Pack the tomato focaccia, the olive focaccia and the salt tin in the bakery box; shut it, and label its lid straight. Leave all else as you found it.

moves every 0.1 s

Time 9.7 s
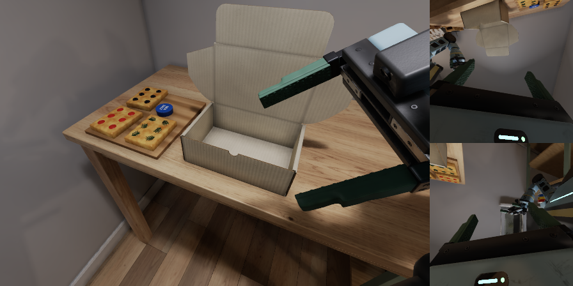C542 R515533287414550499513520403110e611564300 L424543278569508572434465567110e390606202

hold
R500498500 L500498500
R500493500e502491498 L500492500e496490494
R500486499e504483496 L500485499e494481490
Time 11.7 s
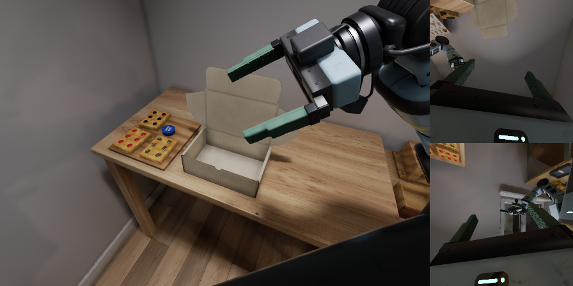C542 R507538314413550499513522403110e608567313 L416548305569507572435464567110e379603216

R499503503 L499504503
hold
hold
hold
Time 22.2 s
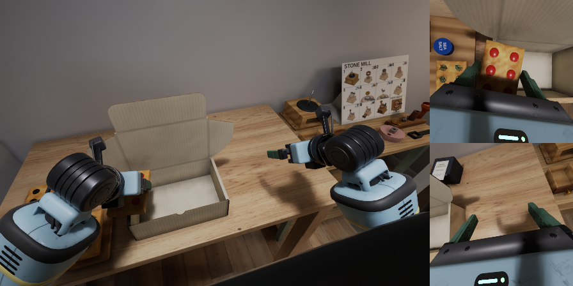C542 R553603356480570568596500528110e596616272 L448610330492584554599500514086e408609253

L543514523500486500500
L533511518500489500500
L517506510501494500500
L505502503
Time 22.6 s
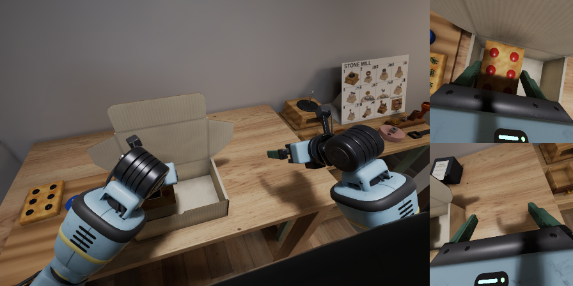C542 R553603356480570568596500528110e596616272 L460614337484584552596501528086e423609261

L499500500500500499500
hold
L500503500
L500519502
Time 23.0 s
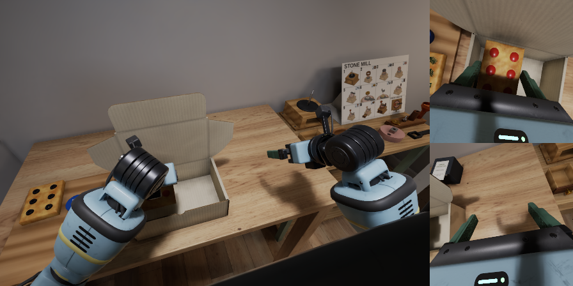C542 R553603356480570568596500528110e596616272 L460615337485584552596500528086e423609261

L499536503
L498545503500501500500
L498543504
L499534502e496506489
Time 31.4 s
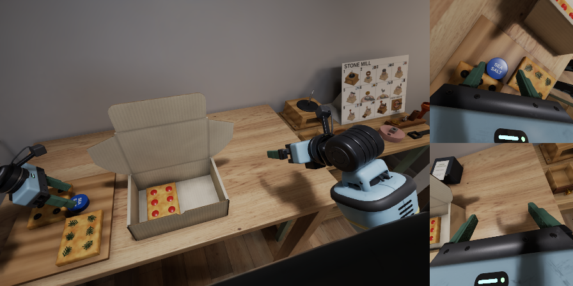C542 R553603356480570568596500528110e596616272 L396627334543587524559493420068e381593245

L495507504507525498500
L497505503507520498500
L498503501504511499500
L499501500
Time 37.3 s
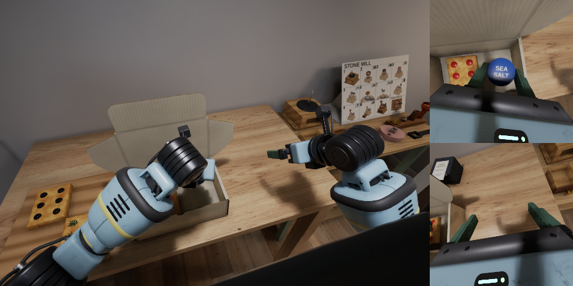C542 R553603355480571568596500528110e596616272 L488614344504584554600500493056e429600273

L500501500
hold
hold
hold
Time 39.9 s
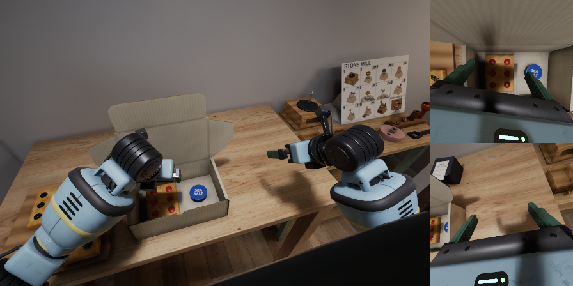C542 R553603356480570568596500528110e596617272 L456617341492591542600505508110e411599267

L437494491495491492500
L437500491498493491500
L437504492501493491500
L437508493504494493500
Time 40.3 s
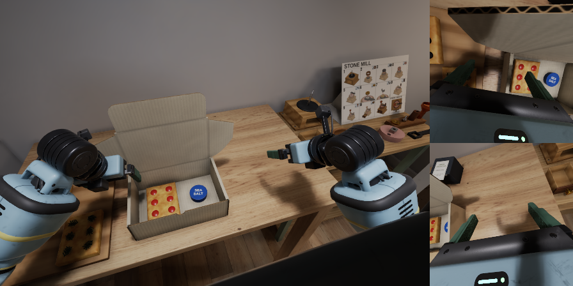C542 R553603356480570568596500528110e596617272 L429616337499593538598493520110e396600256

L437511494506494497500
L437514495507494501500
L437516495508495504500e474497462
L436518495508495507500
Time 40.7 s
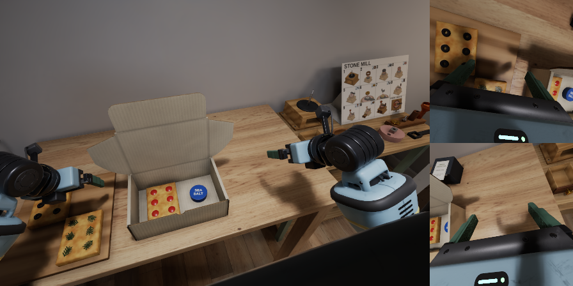C542 R553603356480570568596500528110e596617272 L401622335497588547596490526110e384600240

L437518494508494509500
L446516495507495510500
L459511496505496509500
L478506498503497505500
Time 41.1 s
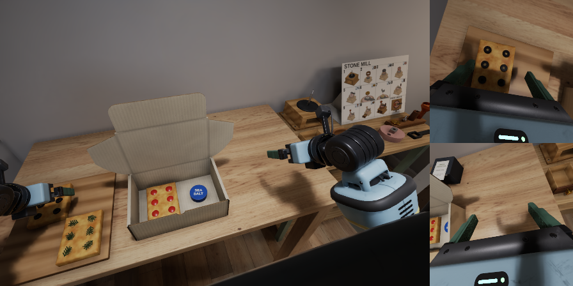C542 R553603356480570568596500528110e596617272 L378629333482582554595499533110e379599228

L493502499
hold
hold
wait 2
L501500501
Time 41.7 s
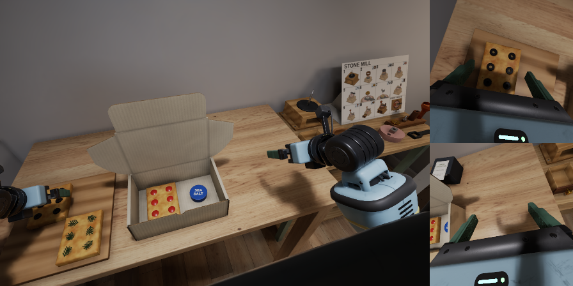C542 R553603356480570568596500528110e596616272 L376629333480581555594500534110e378599227

hold
hold
hold
L498509503
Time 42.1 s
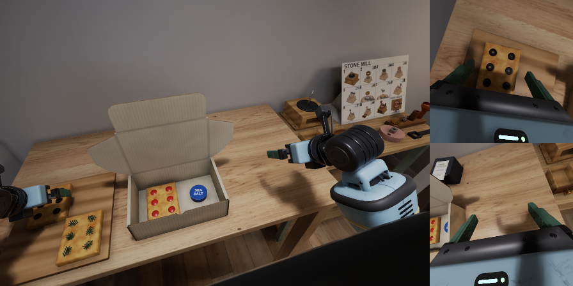C542 R553603356480570568596500528110e596617272 L377630333480581555594500534110e378599228

L496518506
L496521507
L497517506
L499512503
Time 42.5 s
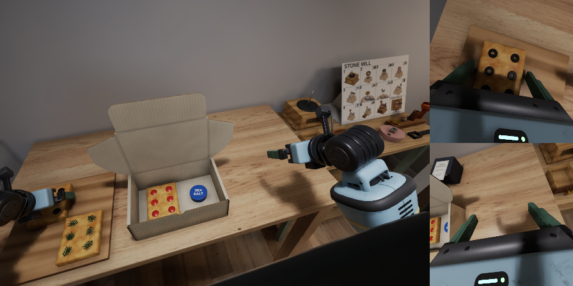C542 R553603356480571568596500528110e596616272 L375638336480581555594500534110e381601229

L500508500
L500504500
hold
hold
L500500500500500500475
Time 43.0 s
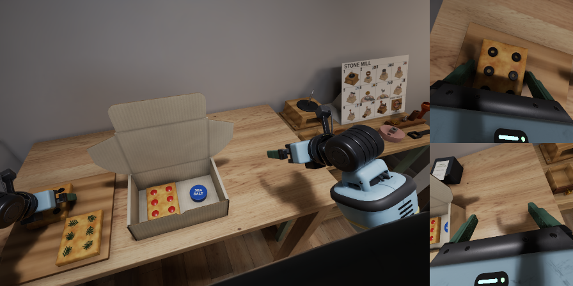C542 R553603356480570568596500528110e596616272 L375639336480581555594500534110e381602229

hold
hold
hold
hold
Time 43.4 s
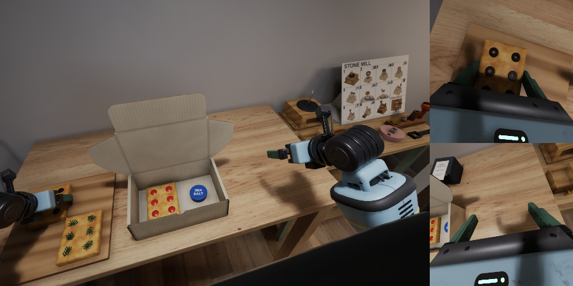C542 R553603356480570568596500528110e596616272 L375639336480581555594500534088e381602229

hold
hold
hold
L500496500
L500490500
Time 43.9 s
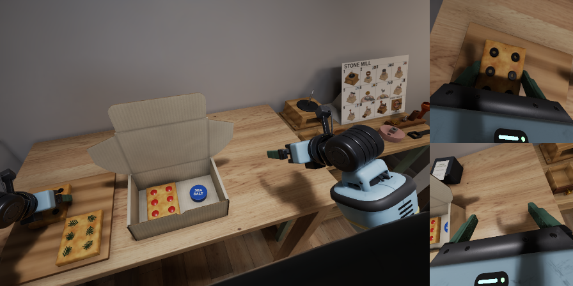C542 R553603356480571568596500528110e596616272 L375639336480581555594500534086e381601229

L500482500
L502476499
L514473495500501500500
L528473490
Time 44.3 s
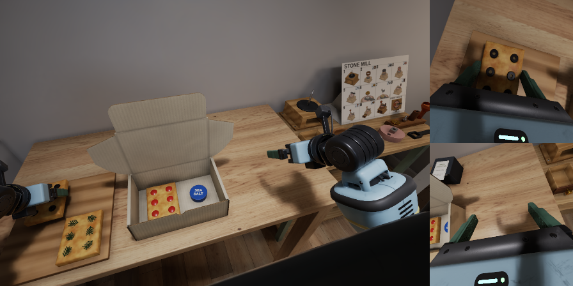C542 R553603356480570568596500528110e596616272 L378629335480581555594500533086e380599229

L542476486500502500500
L550480484500502500500
L554484484500503500500
L556487485500503500500
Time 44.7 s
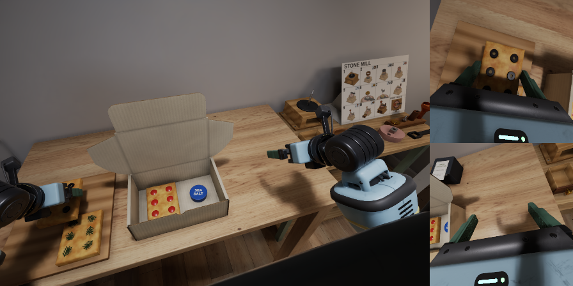C542 R553603356480570568596500528110e596617272 L398620328482581556595500530086e382602230

L556488489500503500500e515509516
L558489493e519509523
L558490499500502500500e526510529
L558491505500502500500
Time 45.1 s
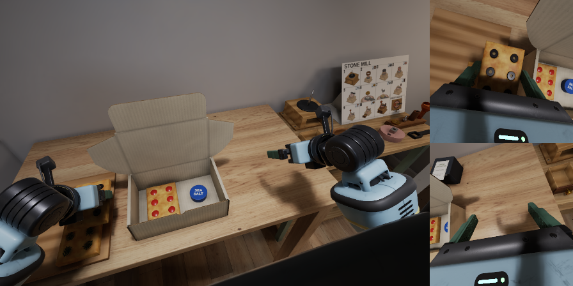C542 R553603356480570568596500528110e596616272 L422615325484581557596500527086e390606238

L558494510
L557498513
L555500517
L553501520
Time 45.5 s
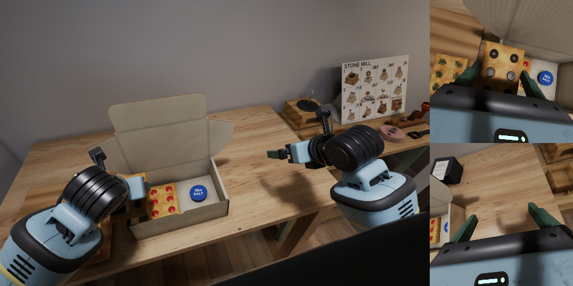C542 R553603356480571568596500528110e596616272 L446614330484581557596500526086e407609253

L544501519500499500500
L534501516e526495520
L518500510
hold
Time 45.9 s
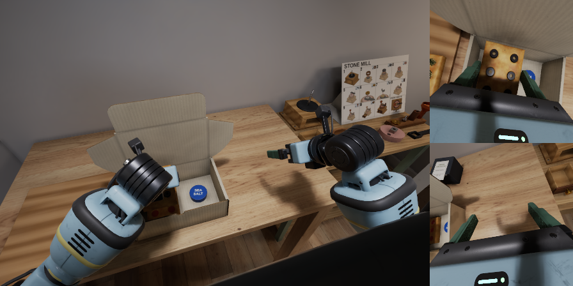C542 R553603356480570568596500528110e596616272 L461614337483581556596501527086e419607262

hold
L500500499
hold
hold
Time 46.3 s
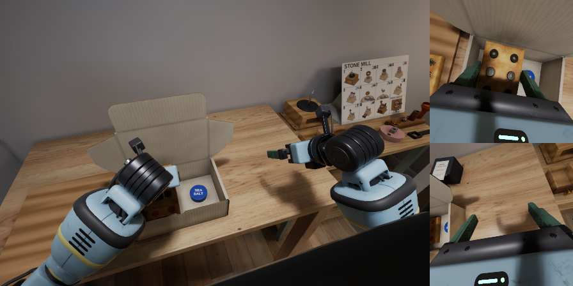C542 R553603356480570568596500528110e596616272 L461615337484581556596500527086e419608262

L498514503
L496528507
L496534508
L497531507
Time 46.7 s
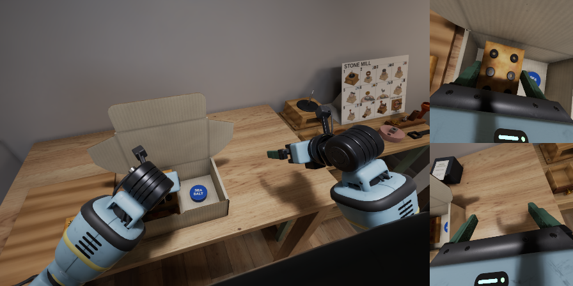C542 R553603356480571568596500528110e596617272 L460624339484581556596500527086e419610259

L498527504
L499521501500501500500
L500513500
L500507499500500500519
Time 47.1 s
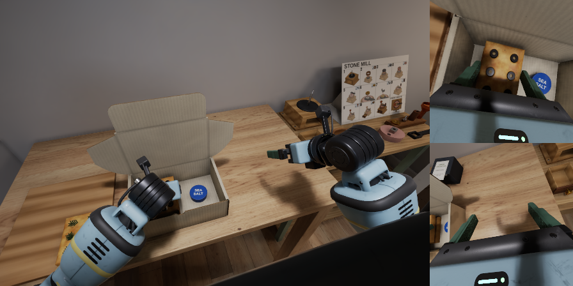C542 R553603356480570568596500528110e596616272 L460633340484581557596500526086e418612256

L500503499
L500501500
hold
hold
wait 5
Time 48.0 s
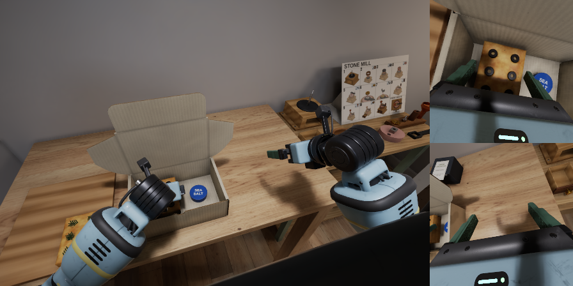C542 R553603356480570568596500528110e596616272 L460634340484581556596500527105e418612255

L500486499
L498472499499501500500e495491510
L488463498496508499500e483486511
R499500501500498500460 L474461495493515498460e470483507
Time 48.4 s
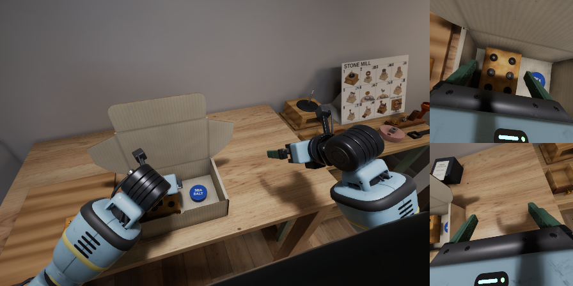C542 R553603356480570568596500528110e595616272 L458624340487582555598501522105e415609259

R491498505500491499460 L461464492490522497460e459480500
R484495510500482498460 L454468490489527497460e453476495
R478493514500473498460 L451473489491531496461
R474492516501467499468 L451476490493532495500
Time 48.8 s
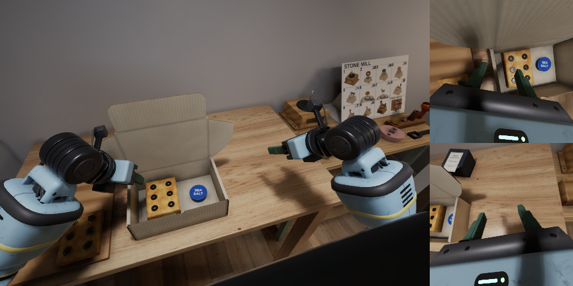C542 R547601359466571561586498551062e598613278 L439610336510589544599497484054e396600257

R472491516501465500500 L455478493496531493500
R472491515501465500500e496482533 L460480496499531492500
R473490514500466502500e489483534 L467482500503530491500
R473490513500465504500e485482535 L473482504506529490500
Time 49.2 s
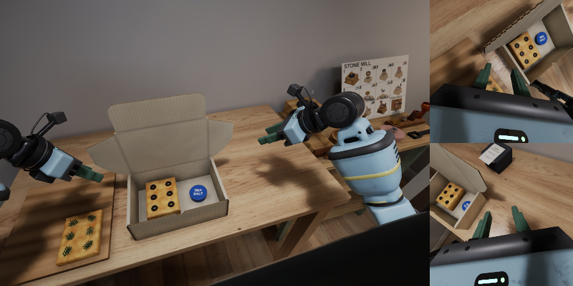C542 R536597366439571536550498587044e597605292 L422601334537587532581487443044e384591252

R473490512500465505500e481480536 L480482508510528489500
R474490511500466506500e476478537 L486483512513527488500
R475489511500467507500e471475536 L491483515515526486500
R478490510500469508500 L494484516516524486500
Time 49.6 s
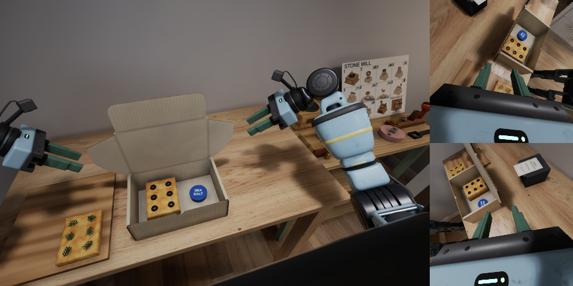C542 R525593371423564500501501600044e587595307 L415594339563573526549488414044e383587255

R482492507500474507500 L496486514516520487500
R487495505500482506500 L498489511514515490500
R493496503500491503500e492487511 L500493506509508494500
R499498501500497501500e501494504
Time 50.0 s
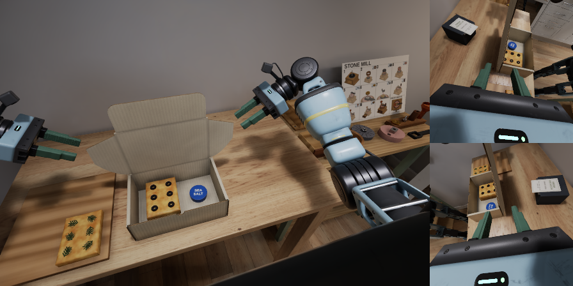C542 R519590373421557477472500596044e579586316 L413589343579557522527500404044e386584261

Re502499500
L500500500500500501500
hold
L500501500
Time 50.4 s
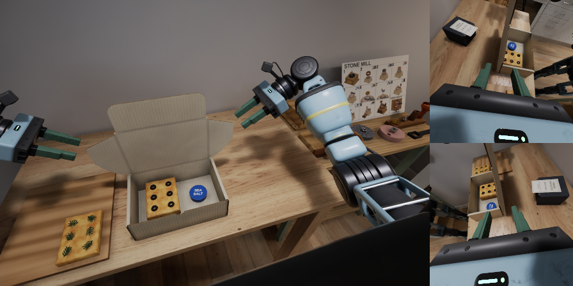C542 R519590374421557477472500596044e579586317 L413589344579557522527500404044e386584261

hold
R496504498 L505504502
R488511495 L514511506
R482516494 L520516508
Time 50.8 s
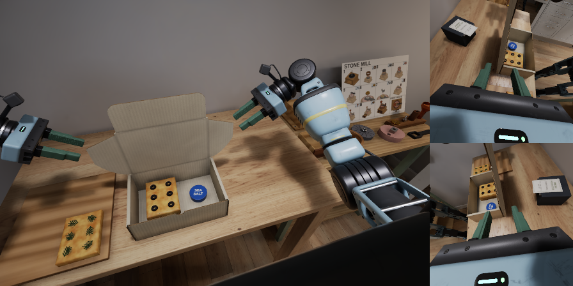C542 R517592373421557477472500596044e578587316 L416591345579558522527500404044e387585262

R480516494 L521516507500501500500
R484512495 L517512505
R489508497 L511508502
R494503499 L505504501
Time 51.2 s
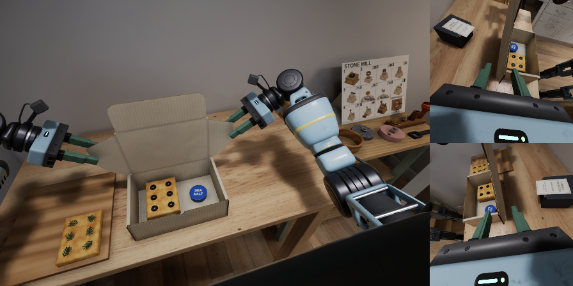C542 R510597370421557477472500596044e575591314 L423596347579558521526500403044e391588262

hold
hold
R501500500500500500460 L500499500500500500460
R501500500500500500460 L500499500500500500460
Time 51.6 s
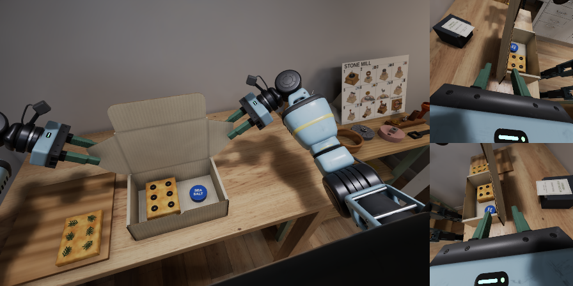C542 R509598370421557477472500596044e575591314 L424597347579558521526500403038e391588262

R500500500500500500460 L500500500500500500462
R500500500500500500471
hold
R500500500
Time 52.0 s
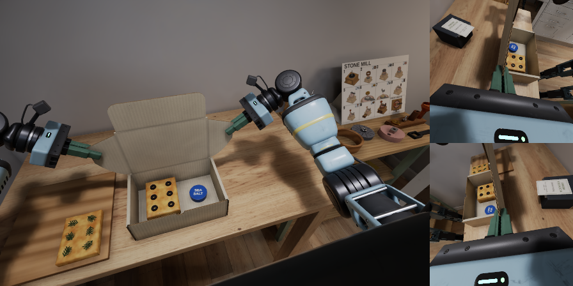C542 R509598370421557477472500596003e575591314 L424597347579558521526500403002e391588263

hold
hold
R501500498500505500500 L501500498500494500500
R501500496500510500500 L502500496500489500500
R502500493500516500500 L503500493500484500500
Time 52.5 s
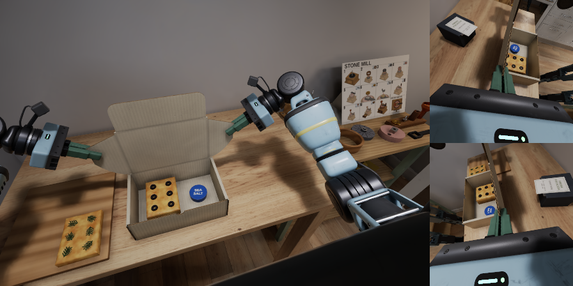C542 R510598369420557483479500598002e577594311 L424597346577558527534500406002e390591259

R501500491500520500500 L504501491500480500500
R501501489500523500500 L505501491500478500500
R500501489500524500500 L506501491500477500500
R499501489500524500500 L507501491500476501500
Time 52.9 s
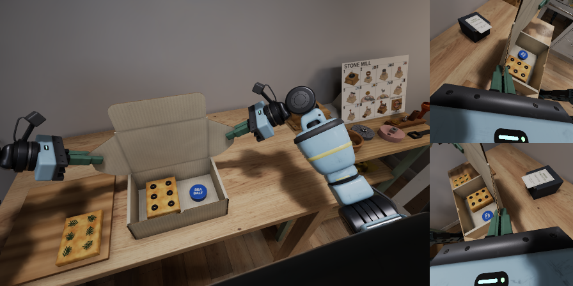C542 R510598365418557509511500599002e584604300 L426597342565557551561501421002e388600246

R499501489500524500500 L508502491500476501500e505518476
R498501489500524500500 L509502492500476501500
R497501490500524500500 L509502493500476501500
R496502490501524500500e489518477 L510503494501476501500
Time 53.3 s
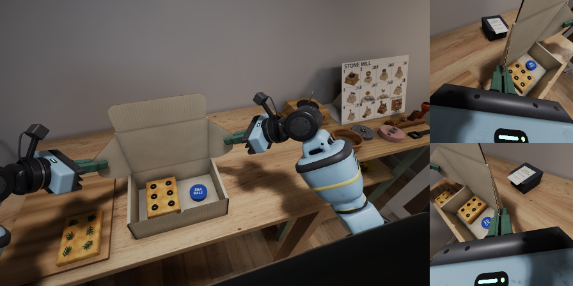C542 R508598360427556538545499589003e586612289 L430597339542556571586502448002e391608237

R495503490502524501500e482520476 L510503494502477500500
R494503491502524501500e477519477 L511504495502477500500
R494503491502524502500 L511504496502476500500
R493504492502525502500 L511504496503476500500
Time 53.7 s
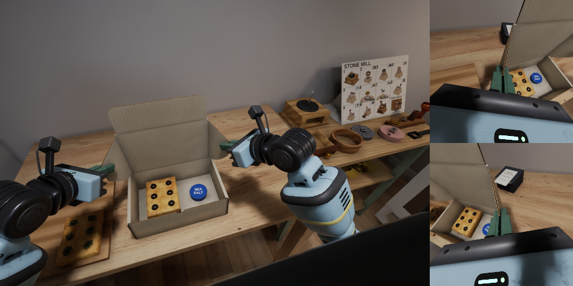C542 R506598355443552564573497568003e577620279 L435597336514552584598503482002e403616234

R493505492503525503500 L511505497504476500500
R493505492503524504500 L512506497504476499500
R493505492504524504500 L512506497505477499500
R493505493504523504500 L511506498505478499500
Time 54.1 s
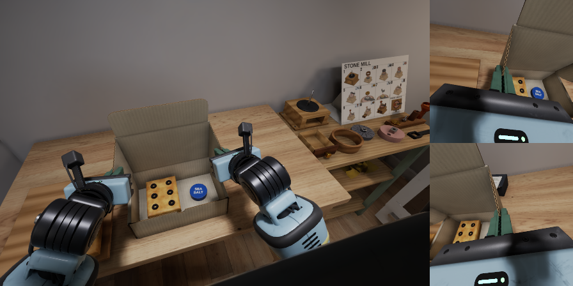C542 R502600351466545583593499538003e561626266 L440598334484545588599501517002e422623233

R494506493505520504500 L508507498506481499500
R499509492509512505500 L505510494510488501500
R504513490514505505500 L502514490515495504500
R506517489518502505500 L501517488518498505500
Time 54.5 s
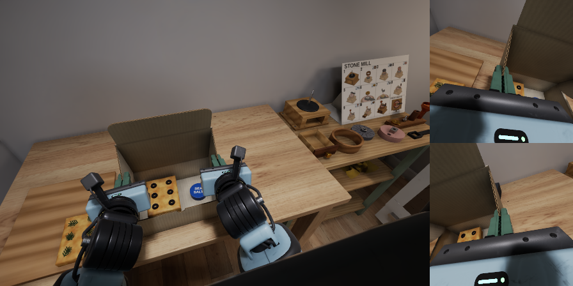C542 R501603347479529593598503521003e559628251 L443601331469529590594497533002e430627224

R506518489518502505500e523500460 L500519488518499506500
R506517491517499503500e519498467 L499518489516501506500
R506515494514497501500e515497473 L497516491513503507500
R506512496511497500500e509497480 L496513494509503506500
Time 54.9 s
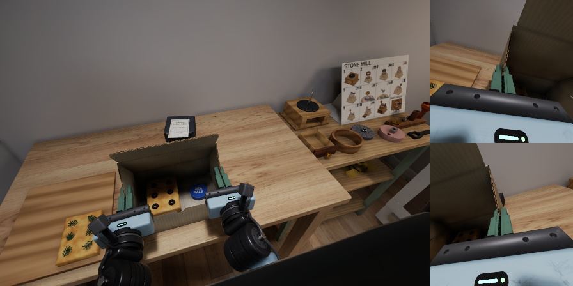C542 R503609343474503597597503526003e568628237 L444608327472503596596498528002e425627209

R505509498507498499500 L496510496506502504500
R503507500504499499500 L497508498503500502500
R502504501
R502503501499501500500
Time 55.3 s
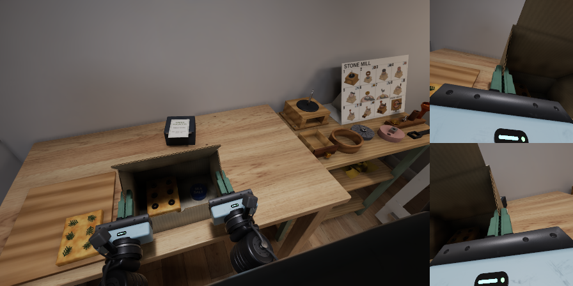C542 R503611342471495596596500529002e570627233 L444610326475496597597500525002e423627206

hold
hold
L497503500499499500524
hold
hold
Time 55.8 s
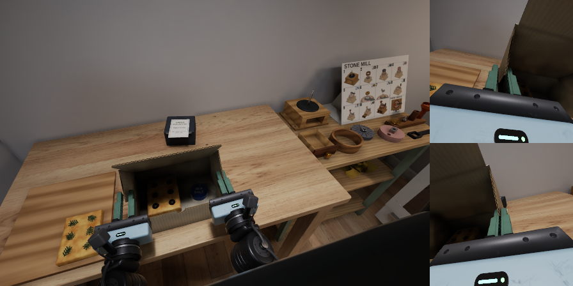C542 R504611342471496596596500529002e570627233 L443610326475496597597500526023e423627205

hold
L501501499
L502501489
L504501477
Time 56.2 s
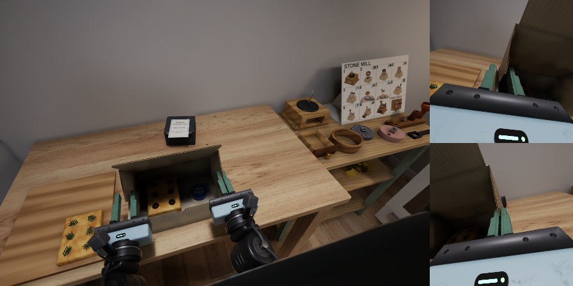C542 R504611342471496596596500529002e570627233 L444611324474497597597500526026e423627203

L504501470
L502500472500500500540e488494478
L498496487499505500540e474492492
L495490503497511501540e465490505
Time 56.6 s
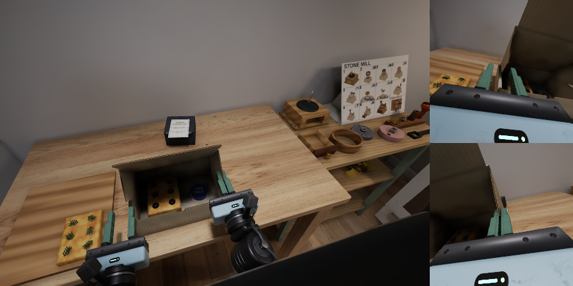C542 R504611342471496596596499529002e570627233 L444610314477497597597500523042e418624195

L493483510496515501538e453485513
L492478511495518501500
L491477510494519502500
L490478509492518503500
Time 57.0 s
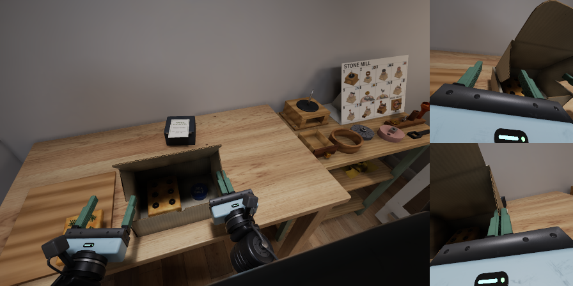C542 R504611342471496596596499529002e570627233 L441602318502504600600503498080e395615203

L488479509490516505500
L486480509489514506500
L483482509488510508500
L480482510487507510500
